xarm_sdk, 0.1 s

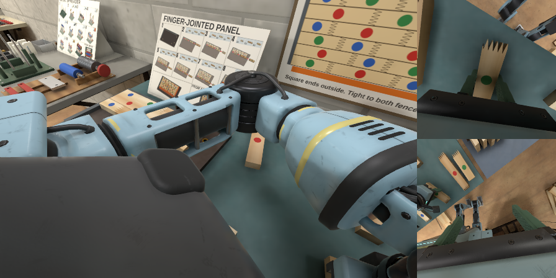R 306 -306 1158, 0 0 -100, 0 -100 0, 110. L 361 -26 879, 0 -1 -100, -58 81 -1, 39. Base. Head 57 44. Camera 181 69 1245, 39 61 -69, 84 -54 0
right.set_servo_cartesian([305.6, -305.6, 1157.8, 180.0, 0.0, 0.0])
right.set_gripper_position(850)
left.set_servo_cartesian([360.9, -26.5, 878.8, -179.3, -0.4, -144.6])
left.set_gripper_position(303)
base.move(0.0, 0.0, 0.0)
head.move(57.2, 43.8)

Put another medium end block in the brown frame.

right.set_servo_cartesian([305.4, -305.6, 1157.9, 180.0, 0.0, 0.0])
left.set_servo_cartesian([361.7, -21.4, 917.5, -179.6, -0.4, -143.8])
left.set_gripper_position(256)
base.move(0.0, -0.1, 0.0)
